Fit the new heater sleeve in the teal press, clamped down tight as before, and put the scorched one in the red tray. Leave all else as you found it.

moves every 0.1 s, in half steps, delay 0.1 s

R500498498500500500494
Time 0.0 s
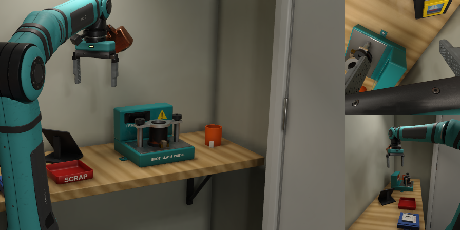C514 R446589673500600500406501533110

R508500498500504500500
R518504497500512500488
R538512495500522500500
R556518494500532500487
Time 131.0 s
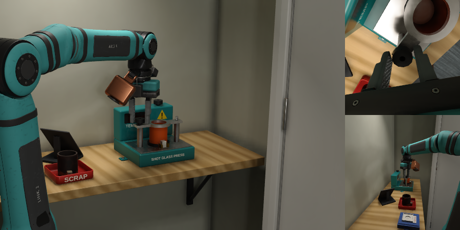C514 R479618671500600500599500485039

R498498498502370500500
R498496498500368500500
R498498500500368500500
R498498500500368498500
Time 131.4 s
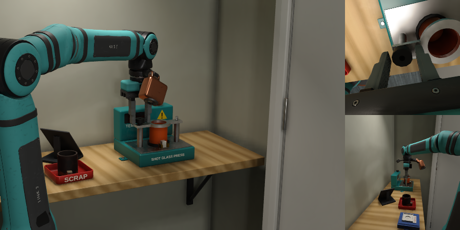C514 R479618671500600500581500558039

R498498498502368498500
R498498498502368498500
R500498498500370500500
R500498498500370500500
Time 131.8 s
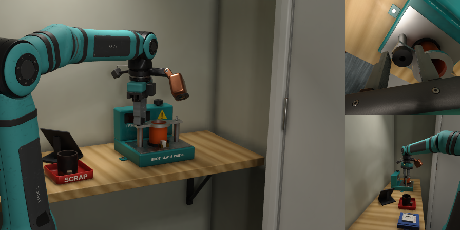C514 R479618671500600500516500599039

R500498498500370500500
R498496498502368500500
R498498498502368500500
R498498498502368500500
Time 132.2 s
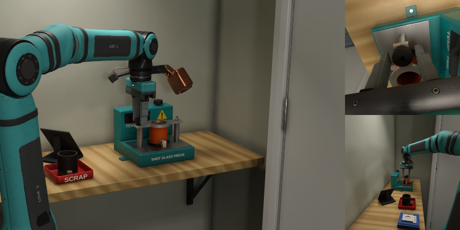C514 R479618671500600499442500581039

R500498498502370500500
R500498498502370500500
R500498498502370500500
R498498498502368500500
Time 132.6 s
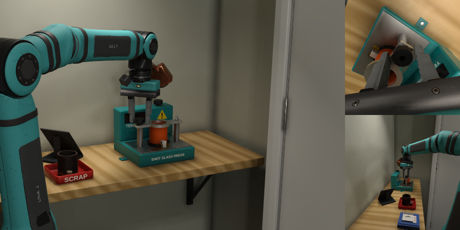C514 R479618671500600500401500517039

R498498498502368500500
R500498498500368500500
R500498498500370500500
R500498498500370500500
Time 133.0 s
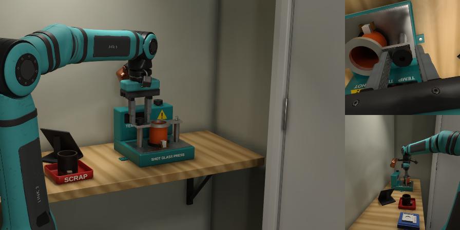C514 R479618671500600500419500442039

R498498498500370500500
R498498498500368500500
R500498500500368500500
R500498500500370500500
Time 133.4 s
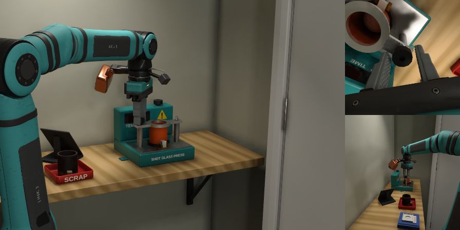C514 R479618671500600500483500401039

R500498498500376500494
R500498498500412500500
R498498498500460500484
R498498498500528500500
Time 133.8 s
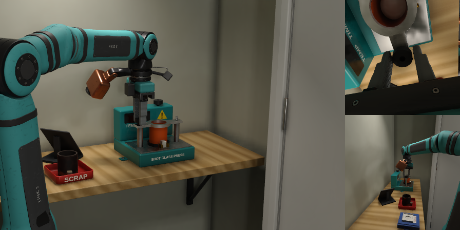C514 R479618671500600500547500411028

R498498498500582500500
R498498498500616500500
R498498498500628500500
R498498498500632502500
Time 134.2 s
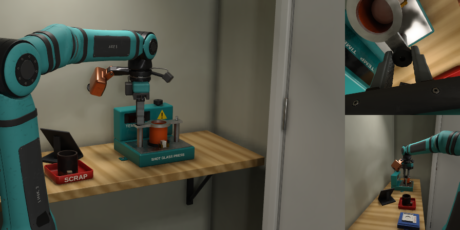C514 R479618671500600500503500400027

R498498498500632502500
R498498498500632502500
R500498498500632502500
R500498498500632502500
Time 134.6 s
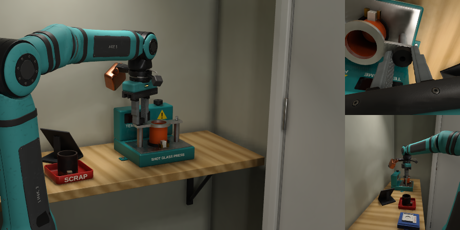C514 R479618671500600500431500427027

R500498500500632502500
R500498500500630500500
R500498500500630500500
R500498500500632500500
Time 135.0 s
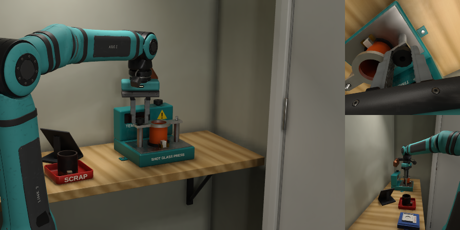C514 R479618671500600500400500497027

R500498498500632500500
R500498498500632500500
R500498498500632500500
R498498498500632500500
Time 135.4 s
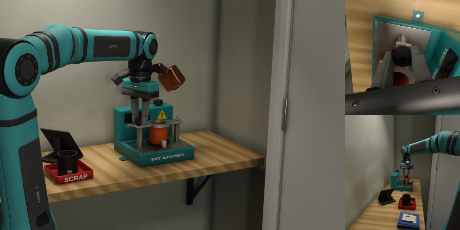C514 R479618671500600500428500569027

R498498498500632502500
R498498498500630502500
R498498498500630502500
R500498498500632502500
